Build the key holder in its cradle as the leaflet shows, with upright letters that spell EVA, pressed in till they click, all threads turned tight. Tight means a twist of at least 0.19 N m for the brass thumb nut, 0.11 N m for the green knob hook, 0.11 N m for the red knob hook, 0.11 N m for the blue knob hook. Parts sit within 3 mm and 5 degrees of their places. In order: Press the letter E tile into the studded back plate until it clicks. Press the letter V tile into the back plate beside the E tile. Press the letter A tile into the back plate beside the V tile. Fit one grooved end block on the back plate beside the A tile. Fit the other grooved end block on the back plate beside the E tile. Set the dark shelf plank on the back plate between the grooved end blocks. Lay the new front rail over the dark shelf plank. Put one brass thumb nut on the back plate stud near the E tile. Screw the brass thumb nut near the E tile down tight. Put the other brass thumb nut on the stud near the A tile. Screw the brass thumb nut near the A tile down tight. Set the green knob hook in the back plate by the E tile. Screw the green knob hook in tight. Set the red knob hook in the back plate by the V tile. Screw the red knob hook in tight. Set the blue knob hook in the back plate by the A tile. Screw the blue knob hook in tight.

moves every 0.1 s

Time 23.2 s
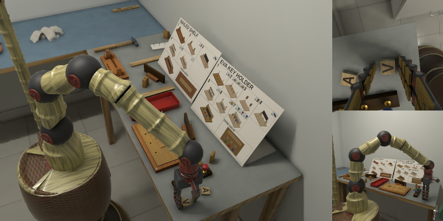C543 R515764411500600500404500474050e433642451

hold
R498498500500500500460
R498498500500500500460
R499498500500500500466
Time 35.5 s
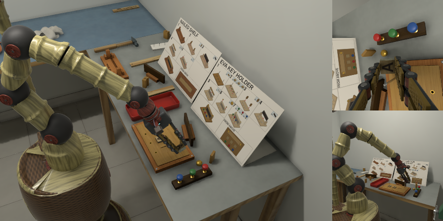C543 R507739461553585495418549469031e380630474

R466514541502490528500
R474520531501491534500
R481527522500493536500
R488529513500496528500
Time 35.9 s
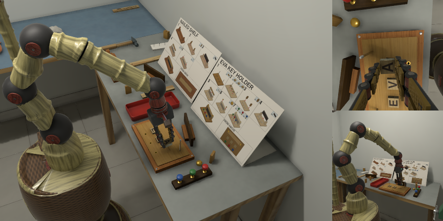C543 R498749474510599499409509460031e395628473

R494527506500499517500
R495518501501500507500
hold
R498499499500500500500
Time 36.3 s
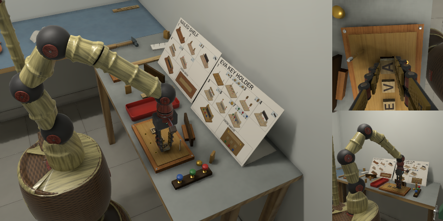C543 R496755475500600500408500460031e407630474

hold
hold
R501500500
R500502500
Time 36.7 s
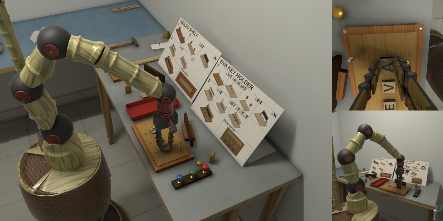C543 R497756475500600500408500460031e407630474

R499503499
R499502499
R499501500
R499502500
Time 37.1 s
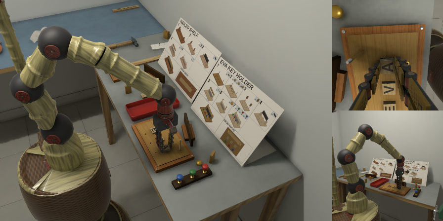C543 R497757475500600500408500460031e408630474

R499504500
R499506500
R499507500
R499509500
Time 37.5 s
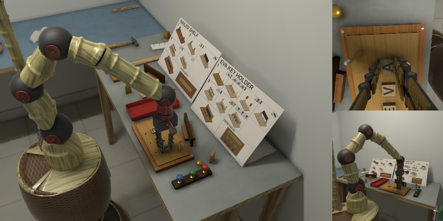C543 R497758475500600500408500460031e409631474

R500509500
R500509500
hold
hold
R500504500
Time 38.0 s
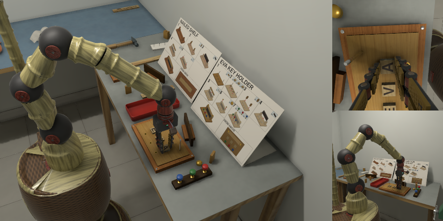C543 R497758475500600500408500460031e410631474

R500500500500500500513
R500499500
hold
hold
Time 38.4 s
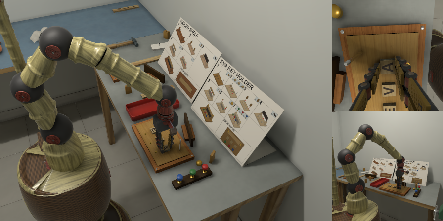C543 R497758475500600500408499460031e409631474

hold
hold
R498498500
hold
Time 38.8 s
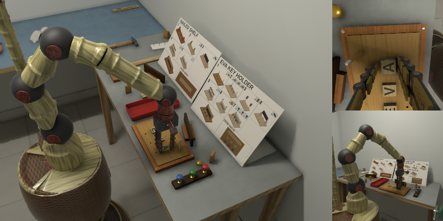C543 R497758475500600500408500460044e409631474

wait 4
R499499499
hold
R499499499
hold
hold
R500488500500501500510
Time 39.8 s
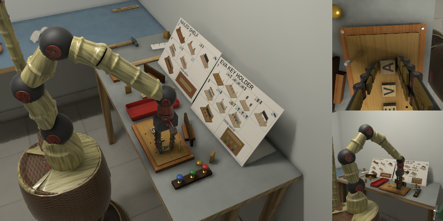C543 R497758475500600500408500460044e409631474

R499477503500503498500
R498470511502509490500
R494470521504517483500
R492473530507524479500
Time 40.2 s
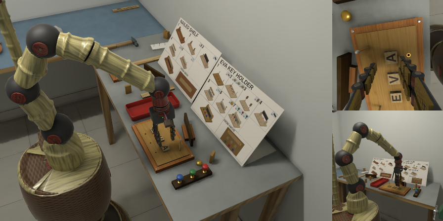C543 R497748479513599501405513473051e395628474

R492479537511527478500
R492486541516528481500
R491489544520527485500
R490491547522526490500
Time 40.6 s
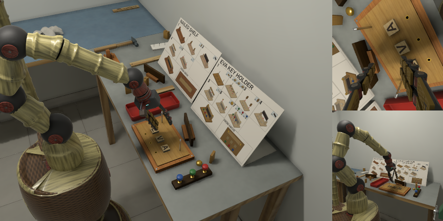C543 R493741496542590509410540516054e374629471

R489493549523525495500
R488494551524524500500
R488495552524523504500
R487496553523522508500
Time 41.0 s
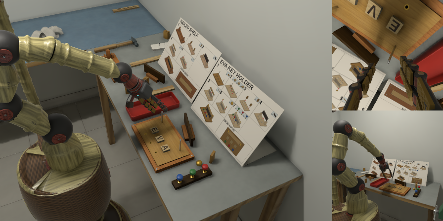C543 R490739515550584519423534554054e370630466

R487496553522522510500
R487497554521522511500
R486498554521521512500
R486499554520521513500
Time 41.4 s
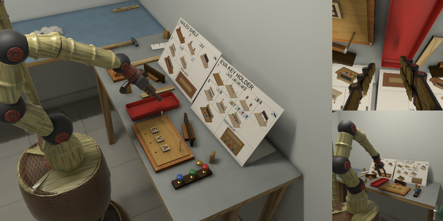C543 R484738540547583530447500585054e376629467

R487499554519521514500
R487500554517522516500
R486502553514522518500
R486503552509523521500
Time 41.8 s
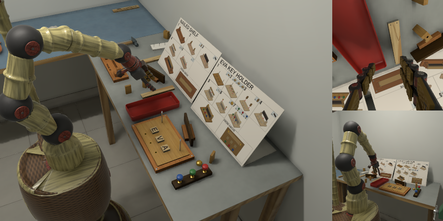C543 R479738563540585535480470593054e386629474

R486504550504524523500
R487505548498524524500
R488507544492524524500
R490509538487522522500
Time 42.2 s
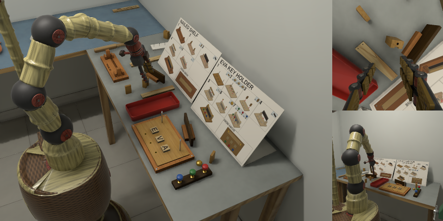C543 R474741583521595523524473593054e401629493

R491512532485518520500
R493515522487512515500
R495516512491506509500
R496509503495502504500
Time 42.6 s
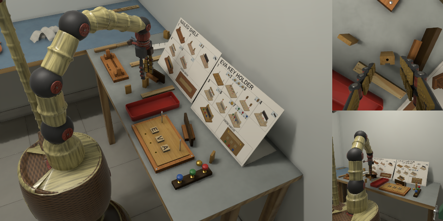C543 R472748594501600501546498589054e414636513

R498502499499500501500
hold
hold
hold
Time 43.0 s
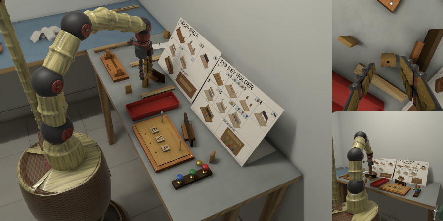C543 R471749594500600500546500589054e415637514

hold
Re502508503
R500498499
hold
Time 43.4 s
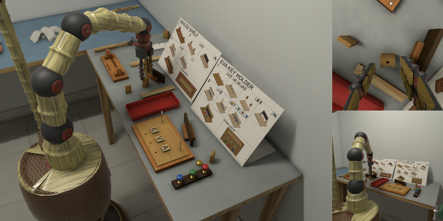C543 R472749594500600500546500589054e415638514

hold
hold
R499503499
R499508500
R498514500
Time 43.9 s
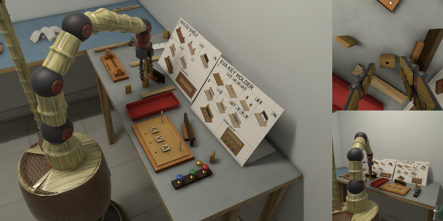C543 R472751595500600500546500589054e415639515

R498517500500501500500
R499515499
R500510498
R500504498
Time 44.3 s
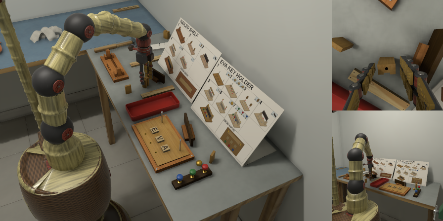C543 R471757595500600500546500589054e417640517

hold
hold
R499498499500500500460
R499498499500500500460
R499498499500500500460
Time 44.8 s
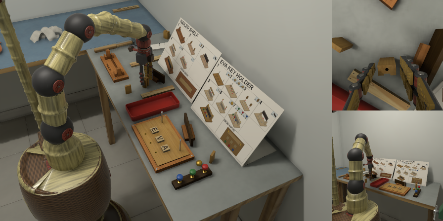C543 R471758595500600500546500589054e417641517

hold
hold
R500498498500500500460
R500498498500500500460
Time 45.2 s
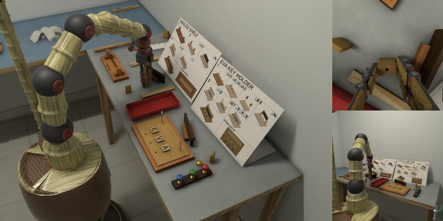C543 R471758595500600500546500589036e417641517

R500498499500500500464
hold
hold
hold
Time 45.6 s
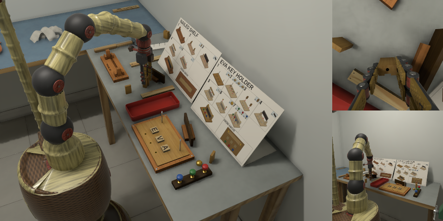C543 R471758595500600500546500589035e417641517

hold
hold
hold
R499498498
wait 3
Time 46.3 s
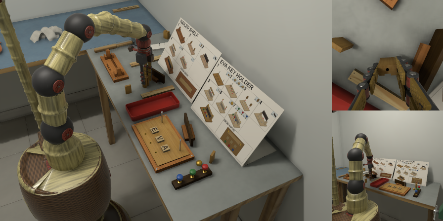C543 R471758595500600500546500589035e417641517

R500487498501499500500
R501475496502497498500
R503464490508491493500
R505462482513484488500
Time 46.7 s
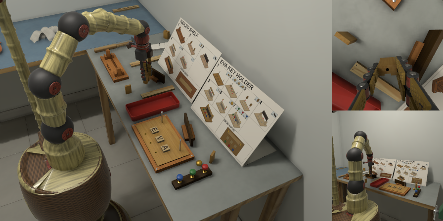C543 R472748593506600508538491592035e413636511

R509466474515477483500
R512474468514474479500
R515482462510473477500
R516485457505473476500
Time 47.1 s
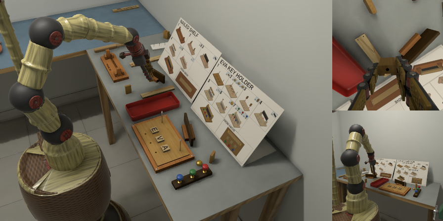C543 R477738581526592529501469595035e397629487

R517488453499474476500
R518489450494475477500
R519491447489477480500
R520493445485478482500
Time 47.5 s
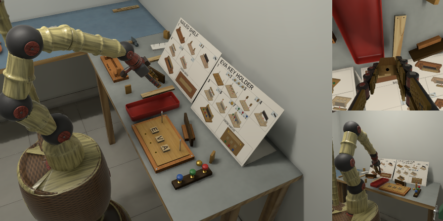C543 R485734557543583536454485587035e385629472

R520494444482479484500
R519495444481479486500
R520495443480480488500
R520495442479480489500
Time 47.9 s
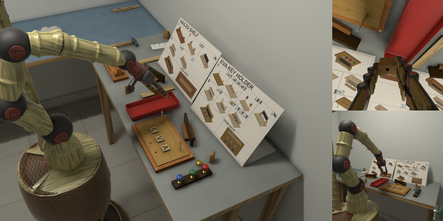C543 R493732534549582529429518568035e377629468

R520496442478481490500
R520497443478480490500
R520497443477480492500
R520496443476480495500
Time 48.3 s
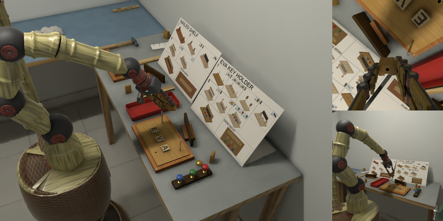C543 R501731511552583518418544535035e374629469

R519497443476479500500
R518498445477478506500
R517498447478476512500
R517498450480475516500
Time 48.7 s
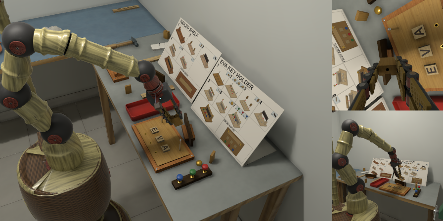C543 R508731488539592507408539491035e382626473

R514498455484476521500
R511498461488478524500
R508498471493484523500
R505499481496491519500
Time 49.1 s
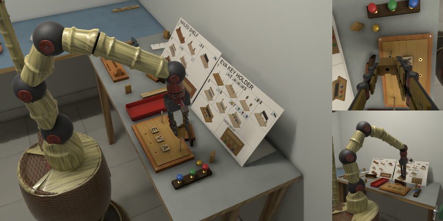C543 R512731474507600500408507462035e405626474

R501499490498496512500
hold
R498498500
Re500506500
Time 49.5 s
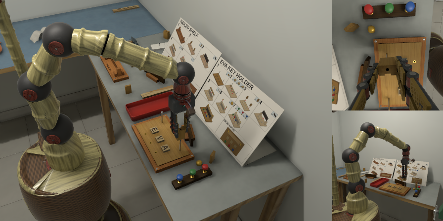C543 R512731472500600499408500460035e412627473

hold
hold
hold
R500500500
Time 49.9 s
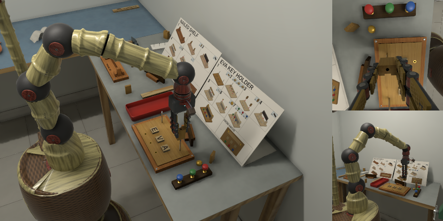C543 R512731472500600499408500460035e412628473

R500503501
R500504501
R499504500
R499503500
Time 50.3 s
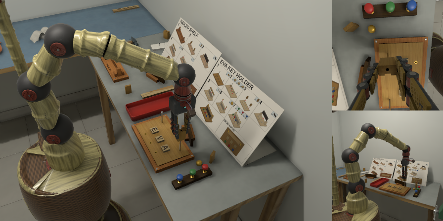C543 R513733472500600499408499460035e413628473

R499504500
R499504500
R499504500
R499503500
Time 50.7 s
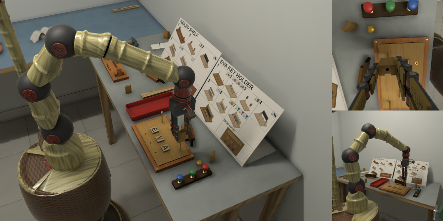C543 R513736473500600499408499460035e414629473

hold
R499500500
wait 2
R499500499
hold
R500500499
R500501499
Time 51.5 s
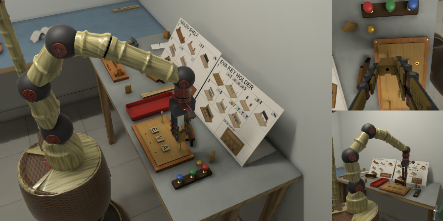C543 R513736473500600500408500460035e414629473

R499502500
hold
hold
R499500500
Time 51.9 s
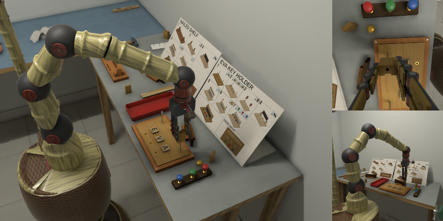C543 R513736473500600499408500460035e414629473

R498499500
hold
hold
hold
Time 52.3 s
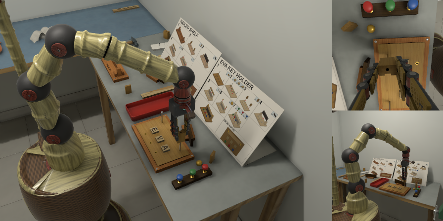C543 R513736473500600499408500460035e414629473

R499499499
hold
R500498499
hold
R500498500
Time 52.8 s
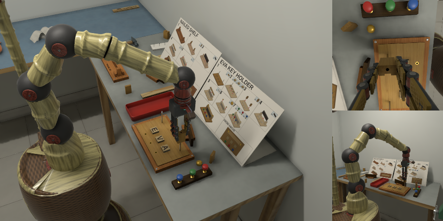C543 R513736472500600500408499460035e414629473

hold
hold
R499498501500500499500
R499499501
R499500500
